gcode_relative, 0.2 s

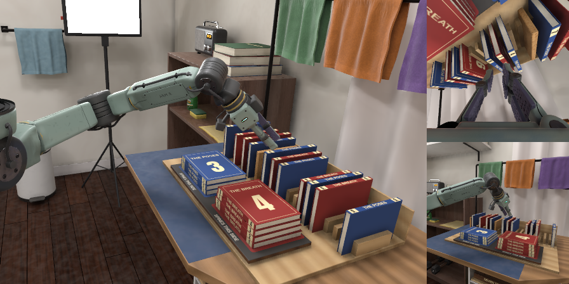R 880 -22 189, 69 -13 -71, 41 88 24, 19. Base. Camera 339 -748 526, 42 83 -36, 90 -43 5

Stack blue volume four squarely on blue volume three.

G91 G1 X21.2 Y11.6 Z-2.5 A-3.1 B3.1 C7.0 S18.8
